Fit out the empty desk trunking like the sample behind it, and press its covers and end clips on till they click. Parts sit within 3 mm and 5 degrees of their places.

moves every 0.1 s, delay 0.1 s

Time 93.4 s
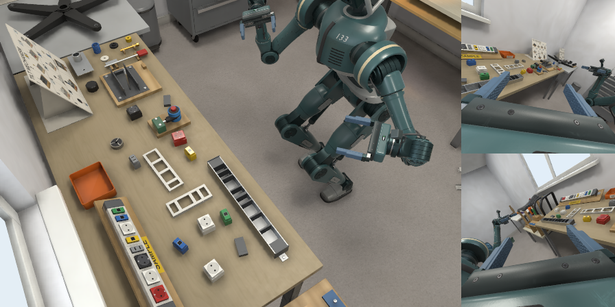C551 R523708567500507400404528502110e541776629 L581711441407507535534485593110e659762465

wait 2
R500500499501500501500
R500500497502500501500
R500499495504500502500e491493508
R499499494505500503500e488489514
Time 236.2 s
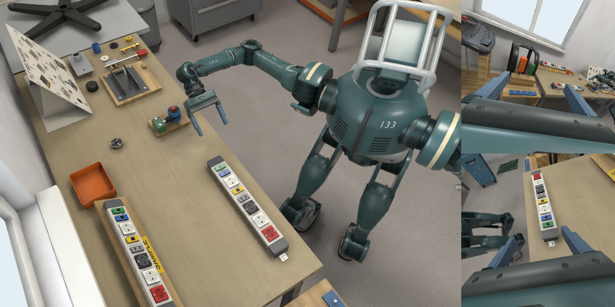C551 R482742476543564436417500445090e516723559 L658711342403507478477485596110e711762405

hold
hold
hold
hold
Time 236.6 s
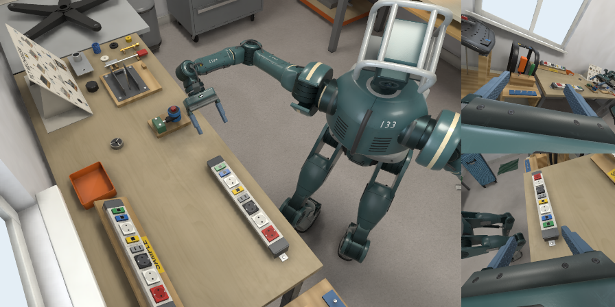C551 R482741476543563436417501445090e515723559 L658711342403507478477485596110e711762405

hold
hold
hold
hold
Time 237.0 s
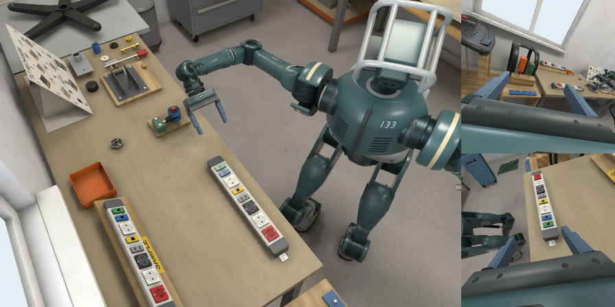C551 R482741476543563436417501445090e515723559 L658711342403507478477485596110e711762405

done
